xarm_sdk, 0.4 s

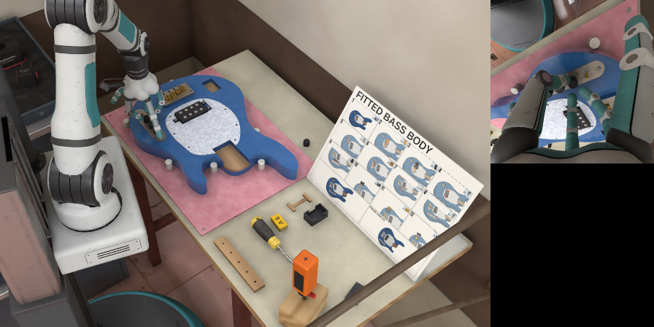R 265 408 83, 0 0 -100, 90 44 0, 23, tips 0 -20 147, 103 -33 137, 12 16 147, -11 16 146, -105 -34 137. Base. Camera 119 -972 1354, 21 64 -74, 94 -33 -2
arm.set_servo_cartesian([265.4, 408.3, 83.3, -179.9, -0.1, 116.1])
arm.set_gripper_position(125)
arm.move_thumb(0.0, -19.5, 146.6)
arm.move_index(103.0, -33.4, 137.1)
arm.move_middle(11.9, 16.0, 146.5)
arm.move_ring(-11.5, 15.7, 146.1)
arm.move_little(-104.7, -33.7, 136.5)
base.move(0.0, 0.0, 0.0)

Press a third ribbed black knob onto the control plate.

arm.set_servo_cartesian([265.8, 408.2, 86.6, -179.9, 0.0, 116.1])
arm.set_gripper_position(128)
arm.move_thumb(0.0, -19.0, 146.2)
arm.move_index(112.0, -36.4, 130.1)
arm.move_middle(12.1, 15.8, 146.8)
arm.move_ring(-11.4, 16.3, 147.0)
arm.move_little(-110.8, -36.0, 130.7)
base.move(0.0, 0.1, 0.0)
